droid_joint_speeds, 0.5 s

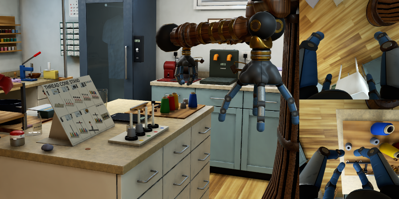R joints 93 82 -92 98 82 -89 -28, 514 -690 1016, 0 1 -100, 84 54 0, 47, tips 0 -33 179, 33 0 179, 0 33 178, -33 0 178. L joints 27 84 86 119 -87 -96 -55, 149 746 1099, 0 0 -100, 0 -100 0, 195, tips 0 110 179, 110 0 179, 0 -110 179, -110 0 179. Torso joints 404. Base. Camera 248 2052 1376, 18 -97 -17, -98 -18 0

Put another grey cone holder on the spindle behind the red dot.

[0.00, -0.03, -0.02, -0.03, -0.03, 0.02, -0.03, 0.76, 0.000, 0.000, 0.000, 0.000, 0.000, 0.000, 0.000, 0.000, 0.000, 0.000, 0.000, 0.000, 0.00, 0.00, 0.00, 0.00, 0.00, 0.00, 0.00, 0.00, 0.000, 0.000, 0.000, 0.000, 0.000, 0.000, 0.000, 0.000, 0.000, 0.000, 0.000, 0.000, 0.001, 0.000, 0.000, 0.000]
